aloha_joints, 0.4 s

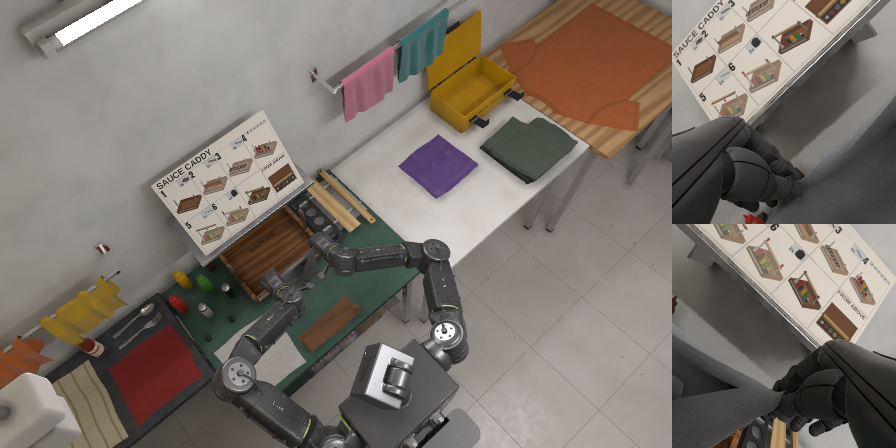R joints 66 40 -59 113 25 -81 60, 607 -138 327, 41 0 -91, 91 0 41, 0, tips 14 39 105, 20 47 107, 4 42 107, -10 38 102, -23 39 92. L joints 120 20 -124 106 44 -63 108, 605 36 326, 41 0 -91, -91 0 -41, 0, tips 12 -33 106, 18 -43 106, 3 -41 107, -10 -39 102, -23 -40 92. Torso joints 778. Base. Camera -104 154 1821, 43 -23 -87, -63 -77 -10
[2.094, 0.349, -2.157, 1.859, 0.764, -1.100, 1.878, 0.00, 0.012, -0.033, 0.106, 0.018, -0.043, 0.106, 0.003, -0.041, 0.107, -0.010, -0.039, 0.102, -0.023, -0.040, 0.092, 1.158, 0.702, -1.023, 1.978, 0.430, -1.407, 1.045, 0.00, 0.014, 0.039, 0.105, 0.020, 0.047, 0.107, 0.004, 0.042, 0.107, -0.010, 0.038, 0.102, -0.023, 0.039, 0.092, 0.778, 0.000, 0.000, 0.000]

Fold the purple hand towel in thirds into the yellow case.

[2.094, 0.349, -2.158, 1.856, 0.766, -1.097, 1.876, 0.00, 0.014, -0.055, 0.098, 0.016, -0.031, 0.101, 0.004, -0.034, 0.103, -0.010, -0.038, 0.102, -0.023, -0.040, 0.092, 1.158, 0.703, -1.023, 1.977, 0.431, -1.407, 1.046, 0.00, 0.014, 0.057, 0.098, 0.016, 0.034, 0.102, 0.004, 0.035, 0.103, -0.010, 0.038, 0.102, -0.023, 0.039, 0.092, 0.778, 0.000, 0.000, 0.000]
